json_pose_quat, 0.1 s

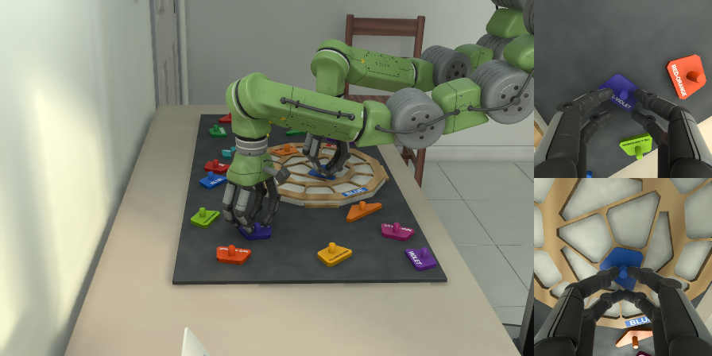R 501 79 46, 0 -1 -100, -91 -42 0, 7, tips 18 -11 146, 18 12 145, -18 5 143, -18 -5 143. L 628 338 36, 0 0 -100, 56 83 0, 27, tips 18 21 146, 18 -22 146, -18 -21 146, -18 21 147. Base. Camera 430 1423 632, 14 -90 -42, -99 -16 2
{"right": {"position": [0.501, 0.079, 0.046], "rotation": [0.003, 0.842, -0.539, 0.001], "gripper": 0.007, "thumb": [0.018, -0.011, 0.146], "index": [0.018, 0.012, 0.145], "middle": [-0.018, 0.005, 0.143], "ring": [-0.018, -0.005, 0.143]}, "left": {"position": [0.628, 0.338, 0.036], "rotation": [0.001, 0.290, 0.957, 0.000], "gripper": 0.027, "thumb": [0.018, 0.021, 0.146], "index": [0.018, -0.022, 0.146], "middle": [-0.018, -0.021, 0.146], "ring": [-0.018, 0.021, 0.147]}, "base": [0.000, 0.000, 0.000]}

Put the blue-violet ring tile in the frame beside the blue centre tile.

{"right": {"position": [0.500, 0.079, 0.045], "rotation": [0.003, 0.842, -0.540, 0.000], "gripper": 0.000, "thumb": [0.018, 0.001, 0.141], "index": [0.018, -0.006, 0.138], "middle": [-0.018, -0.008, 0.137], "ring": [-0.018, 0.008, 0.137]}, "left": {"position": [0.628, 0.338, 0.035], "gripper": 0.024, "thumb": [0.018, 0.019, 0.147], "index": [0.018, -0.020, 0.147], "middle": [-0.018, -0.019, 0.147], "ring": [-0.018, 0.018, 0.147]}}
